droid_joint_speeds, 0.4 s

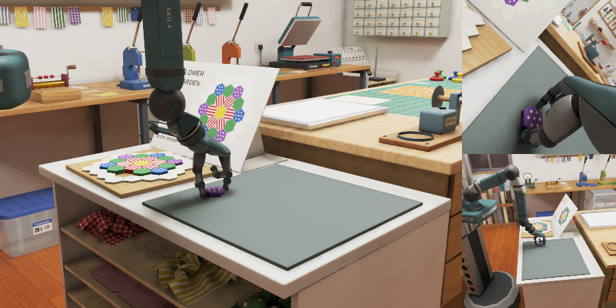R joints -10 60 118 -36 -5, 524 92 25, 2 -5 -100, 97 23 1, 29, tips 15 17 124, 15 77 126, 7 43 72. Torso joints 748. Base. Camera 137 -961 399, 36 90 -25, 92 -38 -1

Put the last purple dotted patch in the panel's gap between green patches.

[0.00, 0.00, 0.00, 0.00, 0.00, 0.90, 0.000, 0.014, 0.000, 0.001, -0.019, -0.001, 0.000, 0.000, 0.004, 0.000, 0.000, 0.000, 0.000]
